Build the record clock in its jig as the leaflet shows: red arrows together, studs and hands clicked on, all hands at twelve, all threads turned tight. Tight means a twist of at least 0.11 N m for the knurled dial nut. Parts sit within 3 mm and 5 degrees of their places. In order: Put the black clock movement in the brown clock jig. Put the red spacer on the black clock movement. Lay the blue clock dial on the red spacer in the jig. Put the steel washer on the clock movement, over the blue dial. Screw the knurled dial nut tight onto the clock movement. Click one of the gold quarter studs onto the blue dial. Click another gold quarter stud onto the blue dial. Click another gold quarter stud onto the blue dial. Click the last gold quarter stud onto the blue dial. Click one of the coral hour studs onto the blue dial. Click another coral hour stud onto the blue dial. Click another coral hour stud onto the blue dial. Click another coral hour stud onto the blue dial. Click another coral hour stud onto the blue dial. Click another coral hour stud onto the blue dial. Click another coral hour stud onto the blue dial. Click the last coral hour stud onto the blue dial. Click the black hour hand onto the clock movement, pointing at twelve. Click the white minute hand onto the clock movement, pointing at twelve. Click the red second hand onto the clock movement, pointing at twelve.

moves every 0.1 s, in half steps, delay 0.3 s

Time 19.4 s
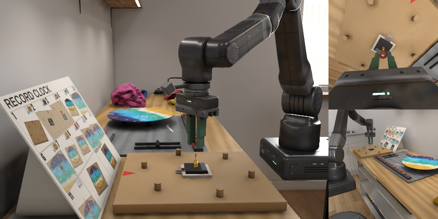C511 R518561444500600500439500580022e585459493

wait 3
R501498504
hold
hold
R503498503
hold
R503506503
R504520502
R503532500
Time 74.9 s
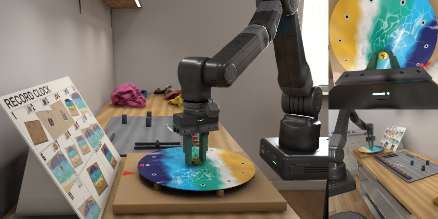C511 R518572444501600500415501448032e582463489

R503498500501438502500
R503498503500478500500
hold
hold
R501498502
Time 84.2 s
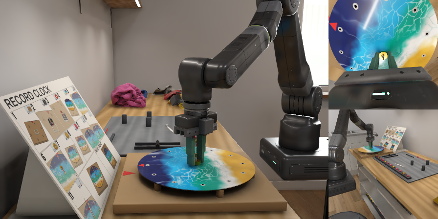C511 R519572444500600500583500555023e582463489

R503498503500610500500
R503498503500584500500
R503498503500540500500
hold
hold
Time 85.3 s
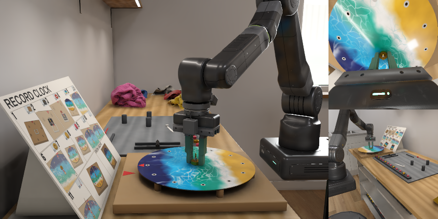C511 R519572444500600500586500450033e582463489

R503498503500492500500
R503498503500454500500
R501498502500414500500
R501498502498394501500
R501498502498390501500
R501498502500392500500
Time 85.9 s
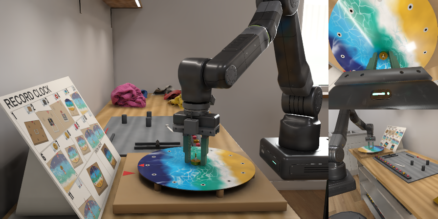C511 R519572444500600500593500463033e582463489

R501498502500392500500
R501498502500390500500
R503498503500390500500
R503498503500392500500
R501498502500392500500
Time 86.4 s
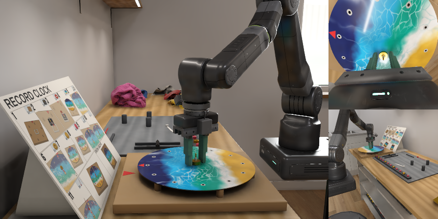C511 R518572444500600500572500569033e582463489

R501498502500390500500
R503498500500390500500
R503498500500392500500
R501498502500392500500
R501498502500392500500
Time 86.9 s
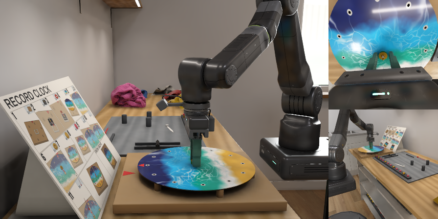C511 R518572444500600500476500597033e582463489

R503498503500390500500
R503498503500390500500
R501498502498392501500
R501498502498392501500
R501498502500390500500
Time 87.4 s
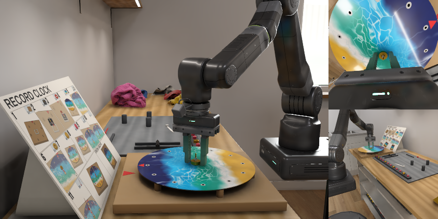C511 R519572444500600500407500538033e582463489

R501498502501390502500
R501498502501392502500
R503498503500392500500
R503498503500390500500
R501498502500390500500
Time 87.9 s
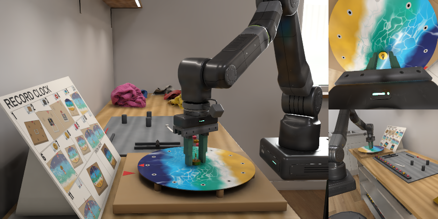C511 R519572444500600500428500431033e582463489

R503498500500400500484
R501498502500438500500
hold
hold
R503498503500508500500
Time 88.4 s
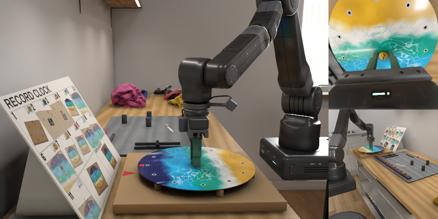C511 R519572444500600500516500401031e582463489

R503498503500544500500
R503498503498586501490
R501498502498604501500
R501498502500606500500
R501498502500606500500
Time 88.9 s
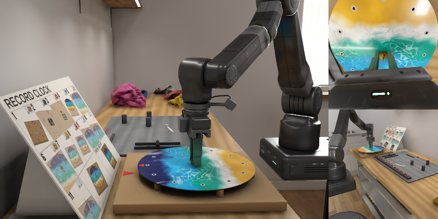C511 R519572444500600500506500400023e582463489

R501498502500606500500
R501498502500606500500
R503498503498606501500
R503498503498606501500
R501498502500606500500
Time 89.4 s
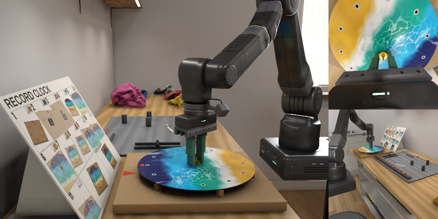C511 R519572444500600500418500442023e582463489

R501498502500606500500
R503498503500606500500
R503498503500606500500
R503498503500606500500
R501498502500606500500
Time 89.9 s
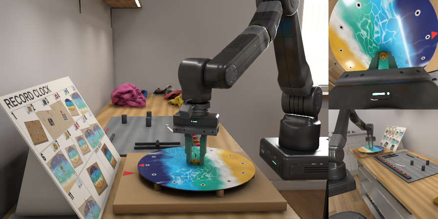C511 R519572444500600500408500539023e582463489

R501498502500606500500
R503498503500606500500
R503498503500598500500
R501498504500562500500
hold
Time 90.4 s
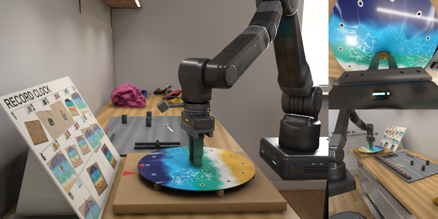C511 R519572444500600500485500599023e582463489

R501498504
hold
R501498504501504502500
R501498504501524502500
R501498504500540500500
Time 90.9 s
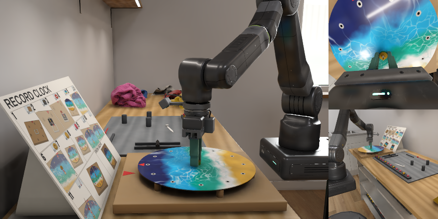C511 R519572444500600499531501595024e582463489

R503498503500530500500
hold
R503498503
hold
R503498503502504499500
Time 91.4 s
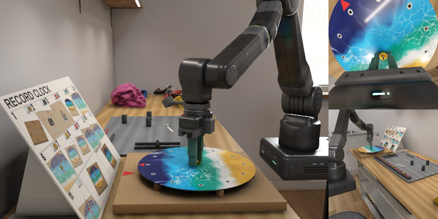C511 R518572444499600500551501586023e582463489

R503498503500524500500
R503498503500540500500
R503498503500528500500
R501498502500510500500
hold
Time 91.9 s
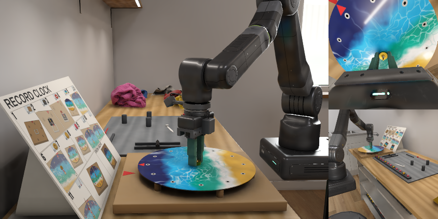C511 R519572444499600500561500579023e582463489

hold
R503498503500496500500
R503498503500492500500
R501498502500494500500
R501498502500496500511
hold
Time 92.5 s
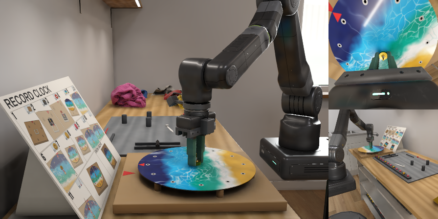C511 R519572444500600500566500575022e582463489

hold
hold
hold
hold
R501480502
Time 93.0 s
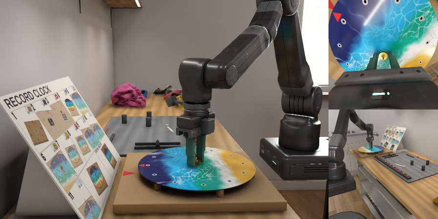C511 R519572444500600500564500577033e582463489

R502460506500500500497
R505444522
R505438545
R509458578
R515484604
R515496614
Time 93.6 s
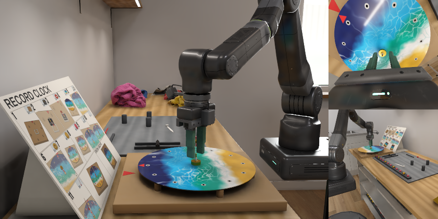C511 R519565446500600500564500577030e584460492

R515498614
R515500614
R515498614
R515498614
R514500612
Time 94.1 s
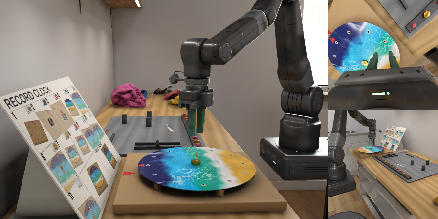C511 R522560473500600500564500577030e590450508

R513504605
R512512591
R509532565
R506550542
R504550520
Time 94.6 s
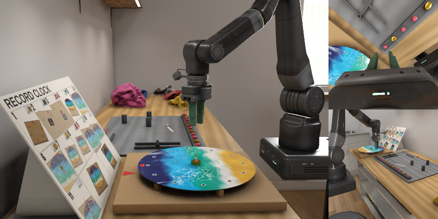C511 R526561506500600500564500577030e596444524

R502538506
R501520502
hold
hold
R502514499
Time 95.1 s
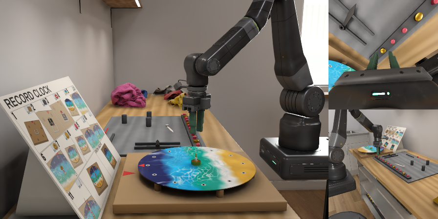C511 R527571513500600500564500577030e590446523

R502530499
R500532500
R500522500
R501512502
hold
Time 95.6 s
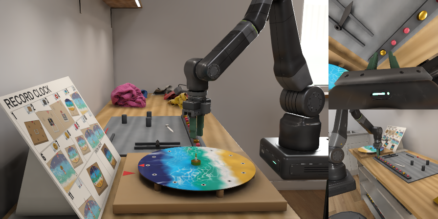C511 R527576513500600500564500577030e587448522

hold
R503498500498500501481
hold
hold
hold
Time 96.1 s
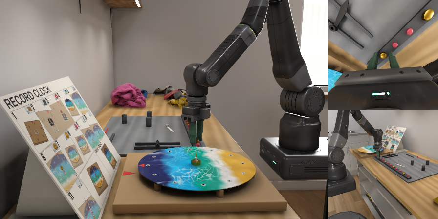C511 R526579513500600500564500577030e585449521

hold
hold
hold
hold
R501498502500500500490
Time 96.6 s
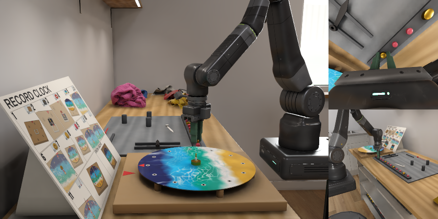C511 R526579513499600500564501577017e585449521

R501496502
R500480500
R500458497
R494434487
R485422469
R469434440500496500500
R454456414500492500500
R443480402500490497500
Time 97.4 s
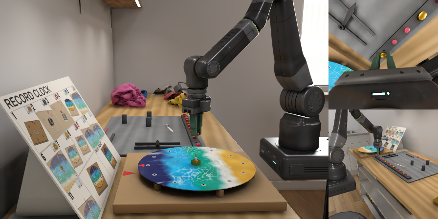C511 R526570512499600500564501577017e591446523

R444494399499492498500
R444498399498492501500
R445498398498492501500
R444500396498492501500
R442500397498492501500
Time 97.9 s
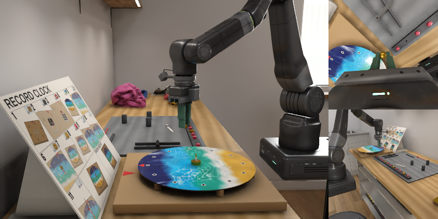C511 R513560489501600500559499581017e586450514

R444498399498492501500
R446498402498492501500
R451500408498492501500
R457504422498492501500
R475518453
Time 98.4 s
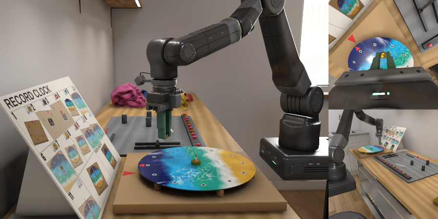C511 R495560457500600500552500586017e570467494

R490528485
R500518500
R503506503
hold
hold
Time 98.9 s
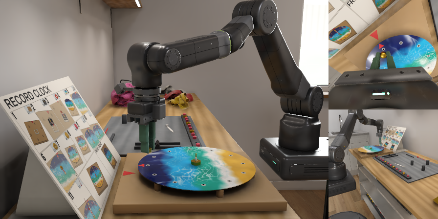C511 R487564443500600500548500588017e565477486

R501510502
R500520503
R501524504
R503520503
R501514502
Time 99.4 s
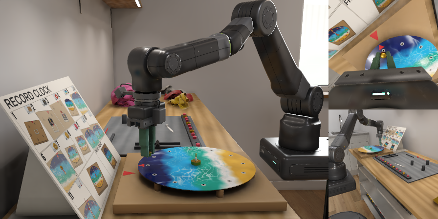C511 R487567443500600500548500588017e564477486

R501510502
hold
hold
hold
R503504503
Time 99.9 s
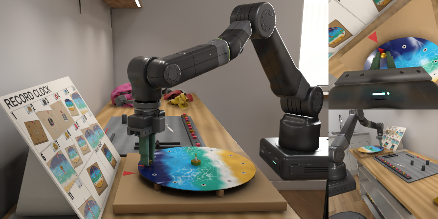C511 R487572443500600500548500588017e563479485

R503510503
R503514503
R503518503
hold
hold
R501508504
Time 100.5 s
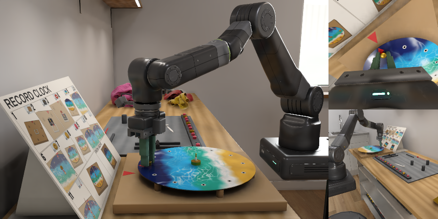C511 R487572443499600499548501588017e563479485

R501500504502500499513
R501498504
hold
R503498503
hold
